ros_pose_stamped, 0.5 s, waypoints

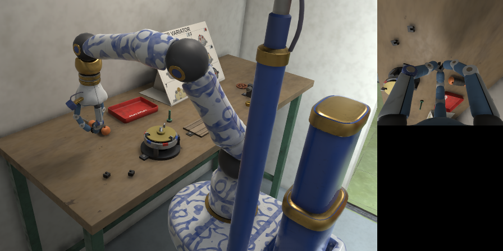R 468 187 117, 1 1 -100, 98 -18 1, 15, tips 0 -14 147, 14 8 146, -13 9 147. Base. Camera -329 700 667, 55 -67 -50, -75 -66 6
pose: {position: {x: 0.4684, y: 0.1866, z: 0.1174}, orientation: {x: 0.767, y: 0.642, z: 0.007, w: 0.001}}
gripper: {position: 0.0150}
thumb: {thumb_x: 0.0000, thumb_y: -0.0145, thumb_z: 0.1466}
index: {index_x: 0.0141, index_y: 0.0076, index_z: 0.1462}
middle: {middle_x: -0.0135, middle_y: 0.0085, middle_z: 0.1467}
base: {forward: 0.0000, left: 0.0000, turn_left: 0.000}

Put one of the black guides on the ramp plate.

pose: {position: {x: 0.3956, y: 0.0636, z: 0.1180}, orientation: {x: 0.844, y: 0.536, z: 0.000, w: -0.001}}
gripper: {position: 0.0003}
thumb: {thumb_x: 0.0000, thumb_y: -0.0094, thumb_z: 0.1445}
index: {index_x: 0.0062, index_y: 0.0042, index_z: 0.1433}
middle: {middle_x: -0.0054, middle_y: 0.0039, middle_z: 0.1427}
